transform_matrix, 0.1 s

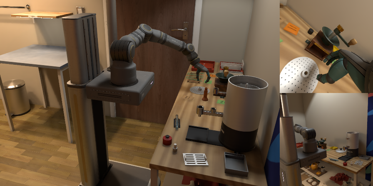R 429 412 84, 0 -1 -100, 97 -25 1, 40, tips 13 13 104, 20 65 105, 5 66 105. Base. Camera 500 -1077 661, -28 86 -42, 95 31 -1
matrix: 0.252 0.968 0.005 0.429 0.968 -0.252 -0.010 0.412 -0.008 0.007 -1.000 0.084; gripper: 0.040; thumb: 0.013 0.013 0.104; index: 0.020 0.065 0.105; middle: 0.005 0.066 0.105
base: 0.000 0.000 0.000

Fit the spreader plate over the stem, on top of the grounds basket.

matrix: 0.250 0.968 0.004 0.420 0.968 -0.250 -0.006 0.437 -0.004 0.005 -1.000 0.050
